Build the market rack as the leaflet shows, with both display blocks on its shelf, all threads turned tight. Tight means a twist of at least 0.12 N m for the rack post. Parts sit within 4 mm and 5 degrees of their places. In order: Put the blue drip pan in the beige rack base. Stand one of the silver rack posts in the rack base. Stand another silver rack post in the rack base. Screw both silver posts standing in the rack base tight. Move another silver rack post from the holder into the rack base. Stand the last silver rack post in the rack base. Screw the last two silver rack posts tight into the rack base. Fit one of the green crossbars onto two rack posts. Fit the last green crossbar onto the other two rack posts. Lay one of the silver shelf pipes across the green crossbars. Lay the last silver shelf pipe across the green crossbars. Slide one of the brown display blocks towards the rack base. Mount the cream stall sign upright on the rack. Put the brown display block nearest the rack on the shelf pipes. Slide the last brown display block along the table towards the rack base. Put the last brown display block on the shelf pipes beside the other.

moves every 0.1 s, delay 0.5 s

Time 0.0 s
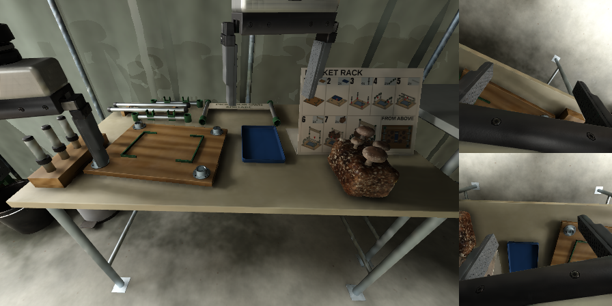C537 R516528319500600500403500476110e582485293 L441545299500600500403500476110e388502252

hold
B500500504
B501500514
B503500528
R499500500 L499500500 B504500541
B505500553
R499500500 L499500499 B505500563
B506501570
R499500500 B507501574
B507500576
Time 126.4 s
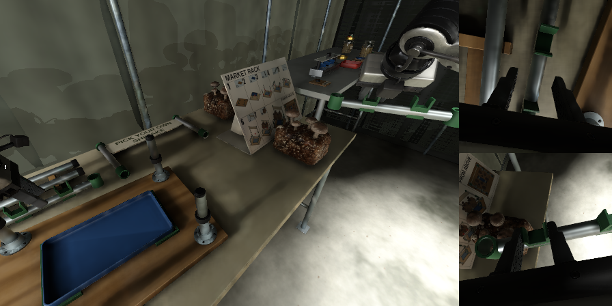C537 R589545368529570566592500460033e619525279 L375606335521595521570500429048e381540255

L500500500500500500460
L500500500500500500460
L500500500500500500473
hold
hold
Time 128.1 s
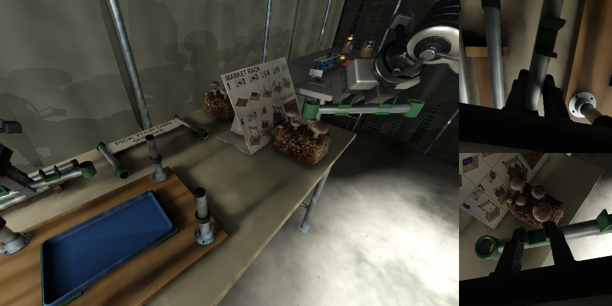C537 R564545362492570571599499512033e621527277 L375588333522597513549500413021e382532257

R454500483500471500500 L519474464499527500500
R454500483500471500500 L522483459499528499500
R455500483501471500500 L523490456499528498500e488499469
R455500483501471500500 L523496454499527498500e489501469
R456501482500471500500e480493524 L523500453499527497500e490505469
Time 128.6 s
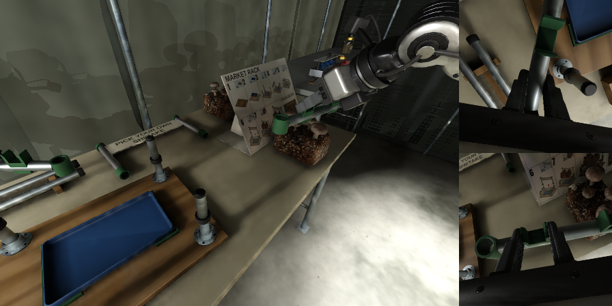C537 R539546353456570557579500561033e619526280 L381566323521598500500500400021e380524252

R456502482500471500500e477494526 L522503453498527496500e492507471
R457501482501471500500e474497527 L521504455497526496500
R458502481501471500500e469501529 L518504461497522497500
R458503481501471500500e466501528 L514504469498517497500
R458504482500471500500e461503528 L508503482498510498500
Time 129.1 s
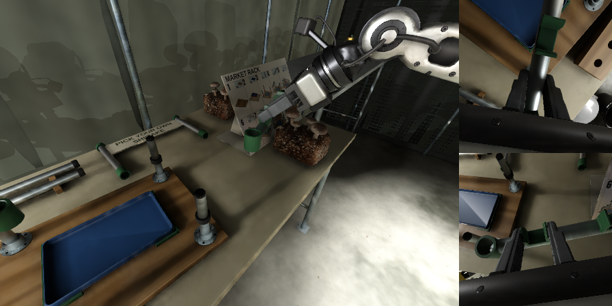C537 R514547344433570525536501593033e610523292 L393561299520597488451500413021e374524236

R459505482500471501500e456504527 L503501494499503499500
R461508483500471501500
R465510484501472500500
R471513486501476501500
R479513489501481501500
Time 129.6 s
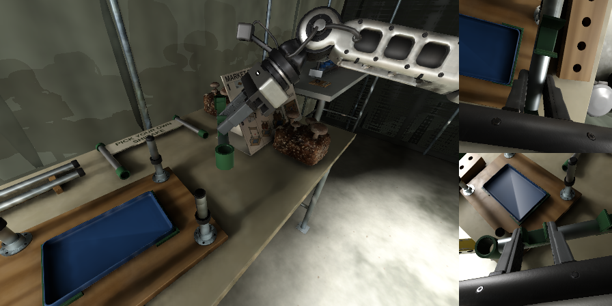C537 R491548334430570487482501598033e592522307 L401563282518596478423500436021e372527226

R490508494501489501500
hold
hold
hold
R500503501 L500503500
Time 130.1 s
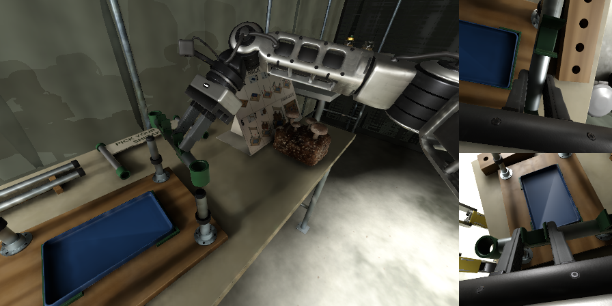C537 R474555326443569456439501579033e569527317 L401563281519596478423500436021e372527226

R500507502 L500507500500501500500
R501511502 L500511500
R501513501 L500513500
R500516500 L501516500
R500519500 L501518500
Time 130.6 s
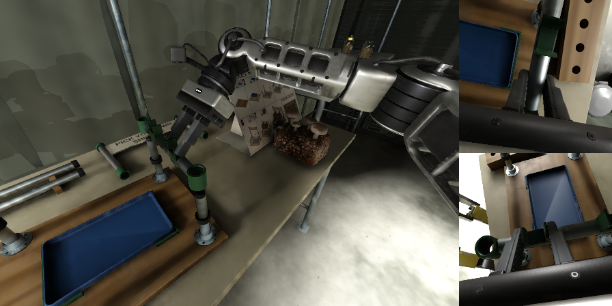C537 R473556325444569454436500577033e567528317 L401564281519596478423500436021e372527226

R500523501500500500500 L500522500
R500525501 L500527500
R500526501 L500527500
R501524501e503509499 L500524500
R500519501e500506500 L500518500
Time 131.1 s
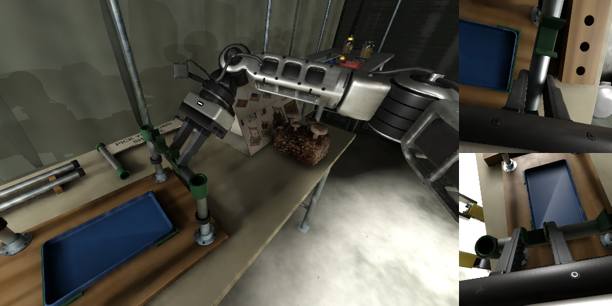C537 R473564326444569454436500577033e567532318 L401571282518596478423500436021e372529225

R500512501 L500512500
R500505501
hold
L500501501
R500501500500500500519 L500501501501500501521
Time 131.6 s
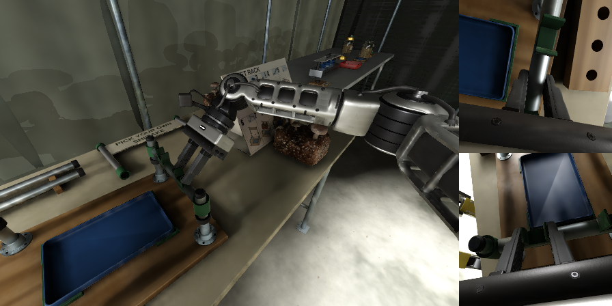C537 R473576326444569454436501577033e568537318 L401584281519596477423500437021e372532224

hold
hold
hold
hold
hold
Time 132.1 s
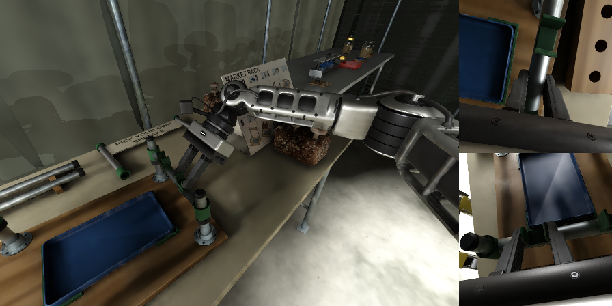C537 R473578326444569454437500577050e568538318 L401586281519595477423500436021e372532225

R500492500 L500490500
R500484500 L499479501500498500500
R500476500 L497469506502492500500
R500474500 L493465512503485501500
R500474500 L486467520505478501500
R500477500 L480472528506472502500
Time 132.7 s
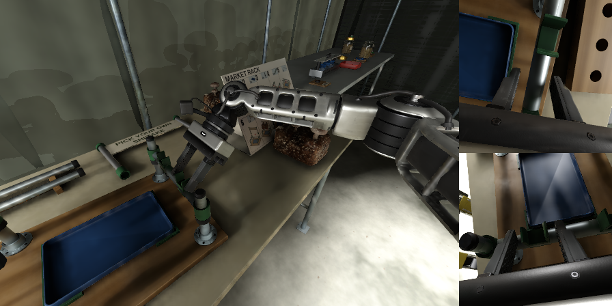C537 R473578326444569454436500577052e568538318 L401586282519596478423500436042e372532224

R500487500 L472478534507469503500e501492505
L466485536507468504500e502490509
R500500500 L462491536506467504500e502494510
L460495536506467505500e502498513
L459499535506468506500e503495515
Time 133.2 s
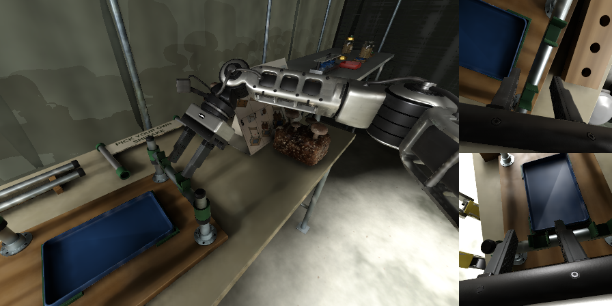C537 R473565326444569454436500577052e568532318 L397569288522597489442504419042e372529225

L458502534505468506500
L457504534504467507500
L457507533503467507500
L459511531502468507500
L462515529502469507500
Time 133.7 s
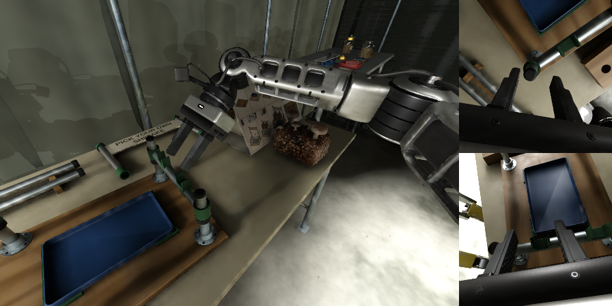C537 R473563326444569454436500577052e568532318 L378563307514598511497512401042e373526232

L469518524501473507500
L478518517500478506500
L488512509500488504500
hold
hold
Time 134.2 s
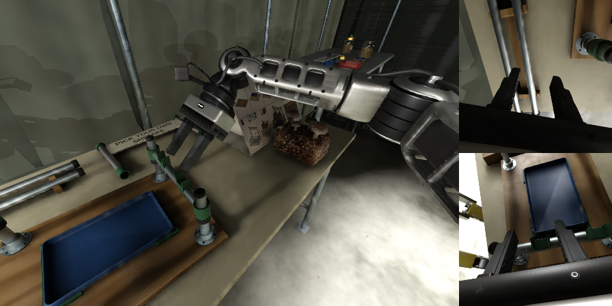C537 R473563326444569454436500577052e568531318 L356566324494598519552520417042e378524246

hold
L501513500500500500500
L502527499
L502540497500499500500
L503544497
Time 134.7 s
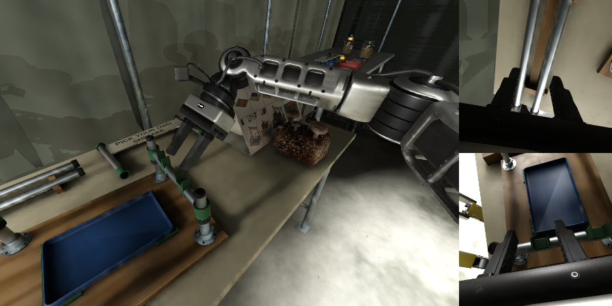C537 R473563326444569454436500577052e568531318 L348571330482597517570524433042e381525253

L503546497
L502545499
L499541501501500500500
L497535502
L497526503
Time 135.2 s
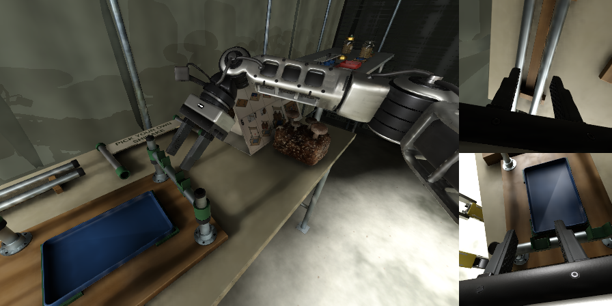C537 R473563326444569454436500577052e568531318 L349584330482597517571524433042e379531251

L498518503
L499509502
hold
hold
L500499500500500500460
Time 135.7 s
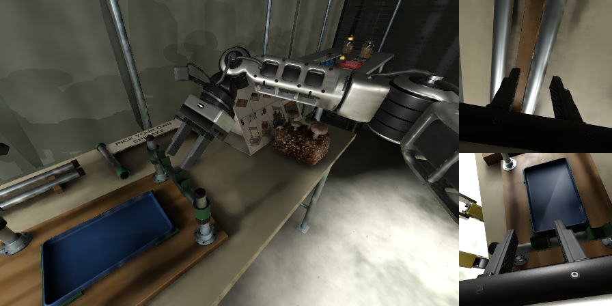C537 R473563326444569454436500577052e568531318 L348605330482597517571525434042e380539253

L499500500500500500460
L499500500500500500460
L500500500500500500479
hold
hold
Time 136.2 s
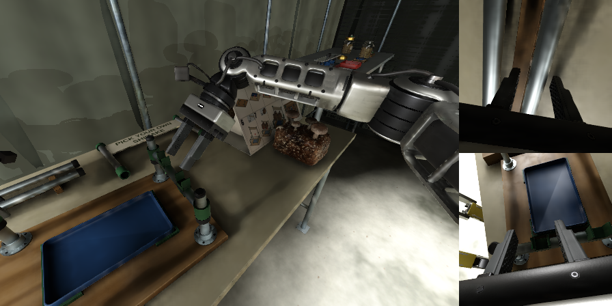C537 R473563326444569454436500577052e568531318 L348609330482597517571525434042e381540254

L500491500
L501480500
L503466500499500499500
R500500500 L507457499498501498500
L514451498498502498500e498476494
L522450496498502497500
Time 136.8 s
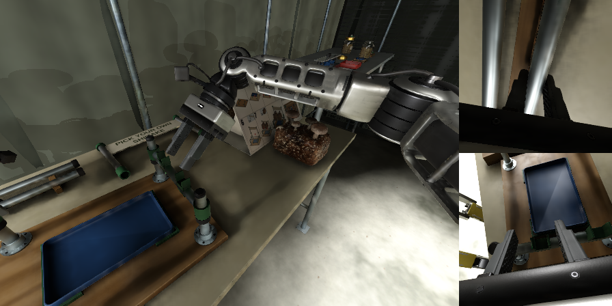C537 R473563326444569454436500577052e568531318 L348608330482597517571525434021e381540254

L531453494497502496500
L539458493496502496500
L545465493496502497500
L550470493497502497500
L553474492497502496500
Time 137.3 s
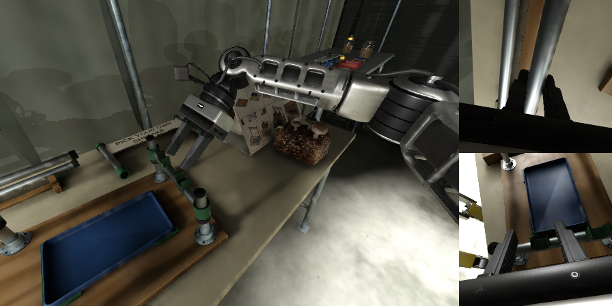C537 R473562326444569454436500577052e567531318 L354585329485598515570521432021e379529251

L555477491497502496500
L557481492497502497500
L558485492496502497500
L558489492496503497500e508490512
L558493492497503497500e509491514
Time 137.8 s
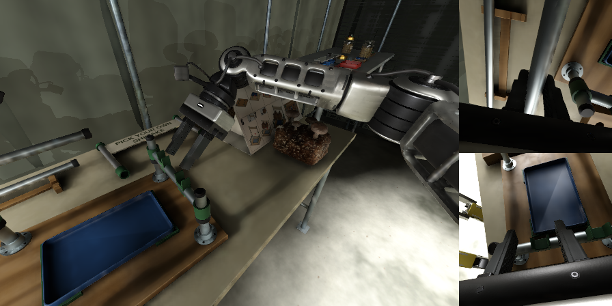C537 R473562326444569454436500577052e567531318 L378567325492599509568513428021e379522249

L556502493497502497500e509496515
L551511494497502497500e510500517
L539519496498502497500e507504513
L526521497498501498500
L513514498
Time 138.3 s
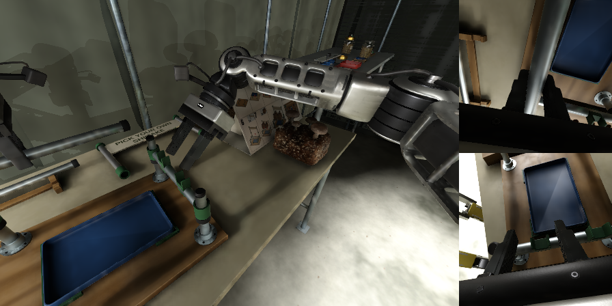C537 R473563326444569454436500577052e567531318 L408560321496600504566505425021e382518253

L504505499
hold
hold
L500503500500501500500
L499506500
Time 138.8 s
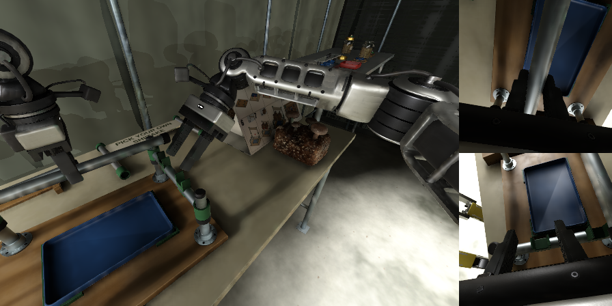C537 R473563326444569454436500577052e568532318 L426569319500600500564500423021e385520259

L499509500
L500511500
L500513500
L500512500
L500512500
L500511499
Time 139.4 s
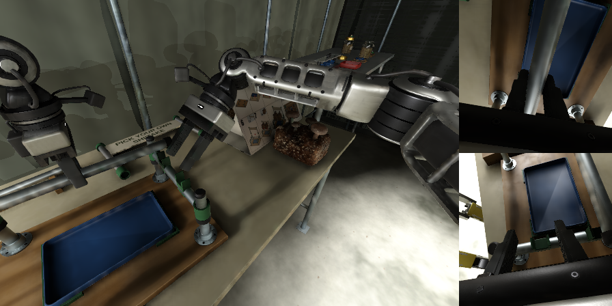C537 R473563326444569454436500577052e568532318 L426571319500600500563500423021e385521259

L500509500
L500507500
L500504500
hold
hold
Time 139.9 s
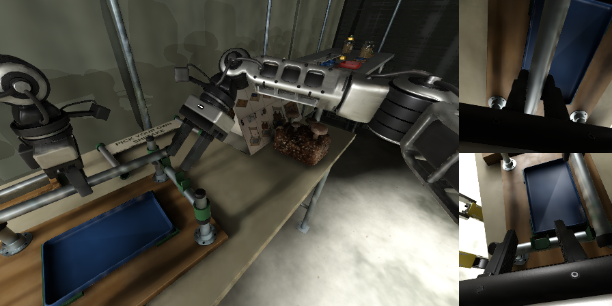C537 R473563326444569454436500577052e568532318 L426578319500600500564500423021e385524260

L500501500500500500519
hold
hold
hold
hold
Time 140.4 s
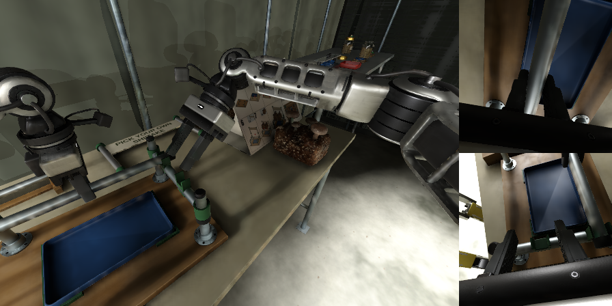C537 R473563326444569454436500577052e567532318 L426580319500600500564500423021e384525260

hold
L499489500
L497477501500500500503
L488470503502500501500
L476470506503499503500
L461477510504498504500
L451485513506498505500e493494486
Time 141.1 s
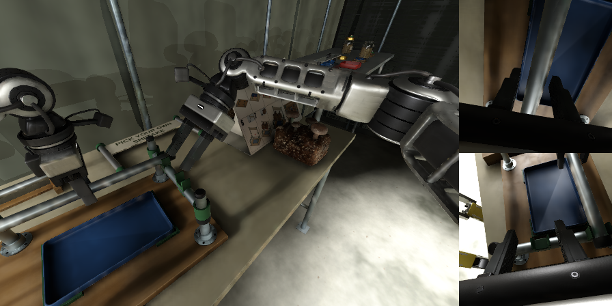C537 R473563326444569454436500577052e568532318 L426579319500600500564500423040e384524259

L443493515507498506500
L441498515506498506500
L441502515506497506500
L441503515506497506500
L441504515506498506500
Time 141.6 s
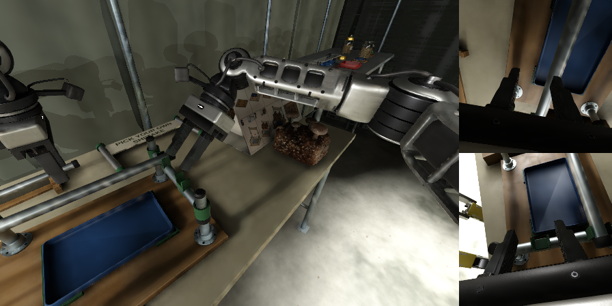C537 R473563326444569454436500577052e567532318 L410566323495600506565508425043e382520255

L440505515506498506500
L440505515507498506500
L441506516507498507500
L442507516506498507500
L444507515506498506500
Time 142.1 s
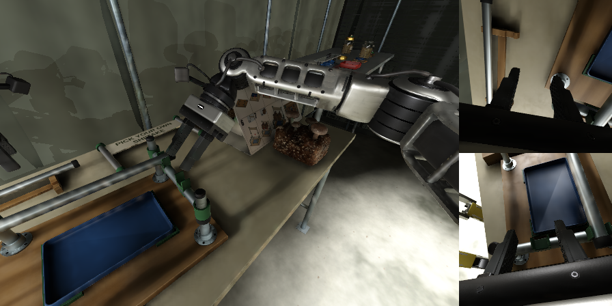C537 R473563326444569454436500577052e567532318 L378566331484597517567523429043e380522251

L452507513506498505500
L462506510505498505500
L479504507
hold
hold
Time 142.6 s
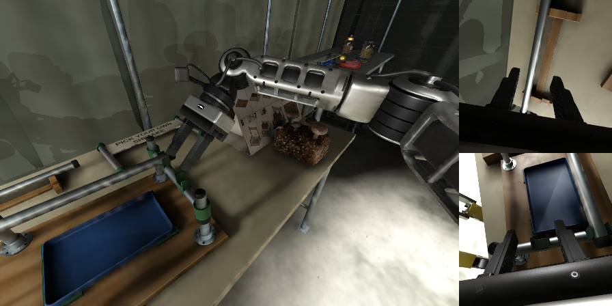C537 R473563326444569454436500577052e568532318 L344570339472592527566539436043e381526255

hold
hold
hold
L501513499
L503527497
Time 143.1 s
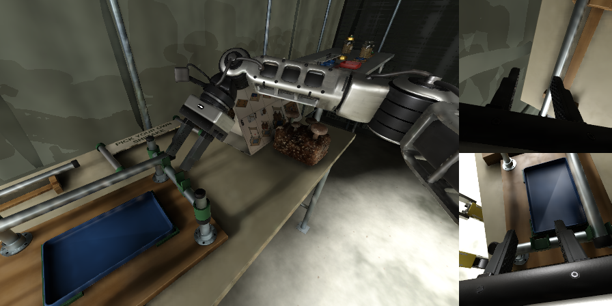C537 R473563326444569454436500577052e567532318 L337571341469590530565543438043e384527260

L504540496
L504544495e494515491
L504547496e496514494
L502545497
L499541501500499500500
L496534504
